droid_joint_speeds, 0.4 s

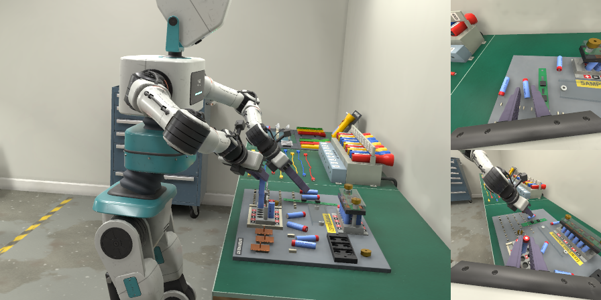R joints 74 57 -105 139 19 -27 51, 359 0 146, 36 78 -51, 90 -43 -2, 17. L joints 66 51 -98 125 17 -87 105, 490 251 58, 66 25 -71, 35 -94 0, 29. Torso joints 380. Base. Camera 495 -1704 554, -14 97 -19, 99 16 5

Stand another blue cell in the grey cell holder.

[-0.19, -0.01, 0.05, -0.06, -0.20, 0.02, 0.01, 1.00, -0.01, -0.01, 0.00, -0.01, -0.01, 0.00, 0.00, 0.78, 0.000, 0.000, 0.000, 0.000]
